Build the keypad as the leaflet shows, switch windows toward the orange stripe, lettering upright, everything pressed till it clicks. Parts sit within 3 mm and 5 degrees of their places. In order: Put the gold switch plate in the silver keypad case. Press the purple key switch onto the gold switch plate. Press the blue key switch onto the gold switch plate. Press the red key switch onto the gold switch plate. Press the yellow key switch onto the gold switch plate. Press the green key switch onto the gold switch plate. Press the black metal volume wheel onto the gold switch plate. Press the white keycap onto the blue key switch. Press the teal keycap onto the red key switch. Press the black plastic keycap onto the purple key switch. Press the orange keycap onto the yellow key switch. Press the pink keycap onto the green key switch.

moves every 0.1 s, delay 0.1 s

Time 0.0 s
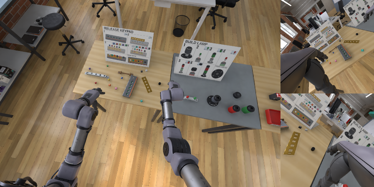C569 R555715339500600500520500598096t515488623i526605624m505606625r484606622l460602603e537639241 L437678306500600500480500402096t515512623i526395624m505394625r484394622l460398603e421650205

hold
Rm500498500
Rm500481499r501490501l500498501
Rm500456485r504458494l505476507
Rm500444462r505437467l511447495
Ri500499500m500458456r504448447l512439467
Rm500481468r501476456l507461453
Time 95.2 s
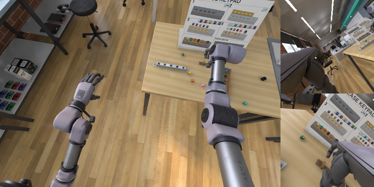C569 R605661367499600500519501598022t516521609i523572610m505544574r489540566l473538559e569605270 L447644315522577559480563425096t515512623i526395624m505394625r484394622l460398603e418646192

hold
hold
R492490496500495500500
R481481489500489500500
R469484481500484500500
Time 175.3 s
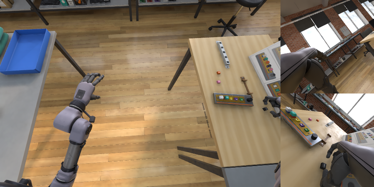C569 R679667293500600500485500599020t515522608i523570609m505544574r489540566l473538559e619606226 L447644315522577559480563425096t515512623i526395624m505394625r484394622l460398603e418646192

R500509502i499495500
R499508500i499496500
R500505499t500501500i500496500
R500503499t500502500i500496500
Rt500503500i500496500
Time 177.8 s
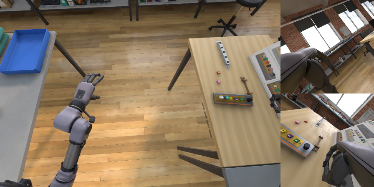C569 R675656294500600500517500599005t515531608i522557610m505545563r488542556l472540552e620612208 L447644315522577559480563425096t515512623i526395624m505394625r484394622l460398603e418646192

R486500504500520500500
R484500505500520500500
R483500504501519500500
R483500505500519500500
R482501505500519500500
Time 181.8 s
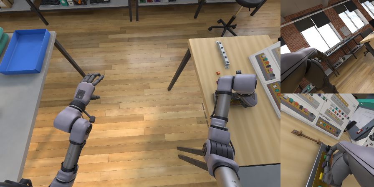C569 R637663304501600501597500475006t515530608i522556608m505545562r488542556l472540552e577636238 L447644315522577559480563425096t515512623i526395624m505394625r484394622l460398603e418646192

R498504498
R499502499
R499502499
R499502499
hold
R499502499
hold
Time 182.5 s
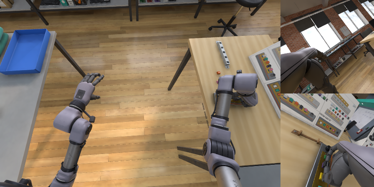C569 R637663304500600500597500475006t515530608i522557609m505545562r488542556l472540552e577635239 L447644315522577559480563425096t515512623i526395624m505394625r484394622l460398603e418646192

Rt501508497i499494497r500501500
R499501499t501503499i500498499
Rt500499500i500501500r500499500
R499500499r500499500
R500499500t500498500i500501500
R500496500t500498500i500501500
R500493500t500496500i500503500
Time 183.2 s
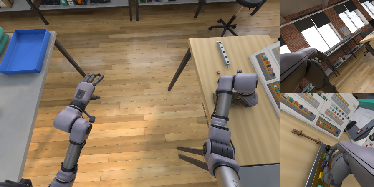C569 R637663304500600500597500475008t515529608i522558609m505545562r488542556l472540552e577635239 L447644315522577559480563425096t515512623i526395624m505394625r484394622l460398603e418646192

R500489500t500494500i501508500m500499503r500499503l500499502
R500487500500499500500t500492501i501512500m500499506r500499505l500499504
R500486502500494500500t500494500i501511501m500500507r500499505l501498505
R499488504500489500500t500497500m500500506r500499506l500499505
R499493507500485500500m500500506r500499505l500499504
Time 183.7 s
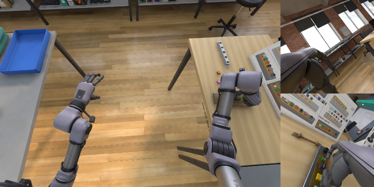C569 R636657304500600500598500480022t515520609i523571609m505544569r489541561l473538556e578635239 L447644315522577559480563425096t515512623i526395624m505394625r484394622l460398603e418646192

R498497510500482500500t500501500
R497500514500480500500
R496500517500479500500m500500501
R495501519500479500500
R496500520500480500500
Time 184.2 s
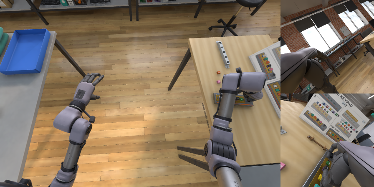C569 R635655311500600500599500513022t515521608i523572610m505544574r489540566l473537559e578635238 L447644315522577559480563425096t515512623i526395624m505394625r484394622l460398603e418646192

R495500522501480500500
R495500524501480500500
R495500525500480500500
R495500526500480500500
R495500526501480500500
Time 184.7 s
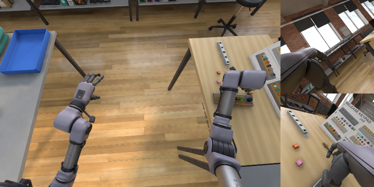C569 R633656323500600499588500547022t515521608i523572610m505544574r489540566l473537559e578633242 L447644315522577559480563425096t515512623i526395624m505394625r484394622l460398603e418646192

R494500526501480500500
R494500525501480500500
R494500526500480501500
R495501525500480500500
R495503525501480500500
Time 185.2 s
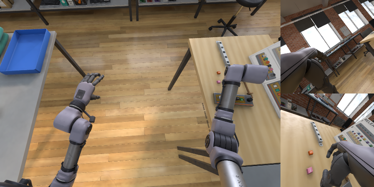C569 R630656336500600499566501575022t515521608i523572610m505544574r489540566l473537559e579627248 L447644315522577559480563425096t515512623i526395624m505394625r484394622l460398603e418646192

R495509522501481500500
R496514520501481500500
R496516519500480500500
R497515517500480500500
R497512515500480500500
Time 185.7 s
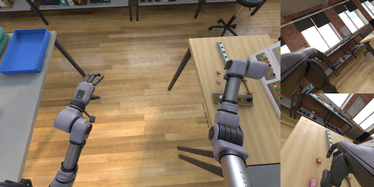C569 R627661347500600499536500593022t515521608i523572610m505544574r489540566l473537559e581620255 L447644315522577559480563425096t515512623i526395624m505394625r484394622l460398603e418646192

R498510512501480500500
R499507508501483501500
R499505506500486501500
R499502503500492500500
hold
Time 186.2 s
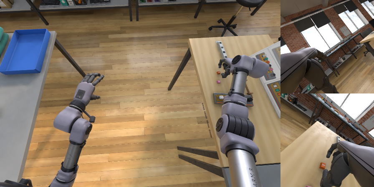C569 R626665352500600500506500600022t515521608i523572610m505544574r489540566l473537559e584611261 L447644315522577559480563425096t515512623i526395624m505394625r484394622l460398603e418646192

hold
hold
hold
hold
R500504501t501503500i500496500
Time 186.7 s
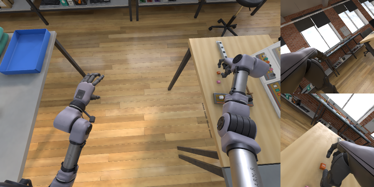C569 R626665352500600500506500600022t515521608i523572610m505544574r489540566l473537559e584611260 L447644315522577559480563425096t515512623i526395624m505394625r484394622l460398603e418646192

R500508501t500505500i499495500
R500510501i499495500
R500510501i500495500
R500508500t500501500i499495500
R500505500t500501500i499495500
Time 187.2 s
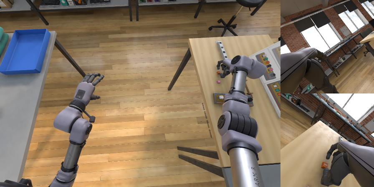C569 R626669353500600500506500600014t515526609i523565610m505544574r489540566l473537559e583609262 L447644315522577559480563425096t515512623i526395624m505394625r484394622l460398603e418646192

Rt500502500i499495500
R500501500t500503500i499495500
Rt500504500i499495500
Rt500504500i499495500
Rt500504500i499495500
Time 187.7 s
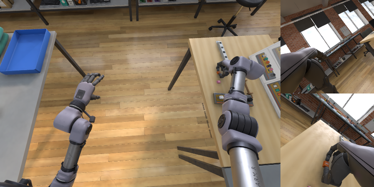C569 R626670352500600500506500600006t515529609i522558610m505544574r489540566l473537559e583609262 L447644315522577559480563425096t515512623i526395624m505394625r484394622l460398603e418646192

Rt501501499i500498498
Rt501504497i500495496m500500498r500501498l500500499
Rt501507496i499493494m500500497r500500497l500500497
Rt501508497m500500497
Rt501510497i499491496m500500497r500500497
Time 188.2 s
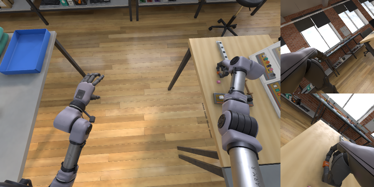C569 R626670352500600500506500600006t515530608i522557609m505544572r489540563l473538557e583609262 L447644315522577559480563425096t515512623i526395624m505394625r484394622l460398603e418646192

Rm500500497r500500497l500500498
R500498500m500500497l500500498
R500497500m500500497r500500497l500500498
R500493500i499491494m500500497l500501498
R500489499
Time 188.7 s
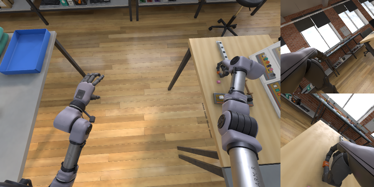C569 R626670352500600500506500600005t515530609i522557610m505544567r489540559l473538554e583610261 L447644315522577559480563425096t515512623i526395624m505394625r484394622l460398603e418646192

R501482492500502500500m500500497r500501498l500501498
R502476483500503500500
R502475471500504501500
R503475461500505501500m500501499r500501499l500501499
R504483454500505500500
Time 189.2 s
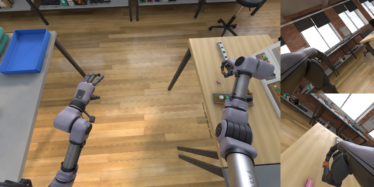C569 R627659344500600500510500599005t515530609i522556610m505544564r488541557l473539552e586623249 L447644315522577559480563425096t515512623i526395624m505394625r484394622l460398603e418646192

R505491449499505500500
R505498448499505501500
R505500447499505501500
R505503453500505501500
R504505459500505501500
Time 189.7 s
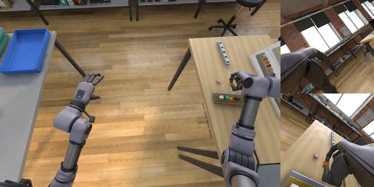C569 R629655319501600500520500598006t515530609i522556610m505545563r488542556l472540551e596634222 L447644315522577559480563425096t515512623i526395624m505394625r484394622l460398603e417646192

R503508468500505501500
R502511478499504501500
R501509489
hold
R500500500
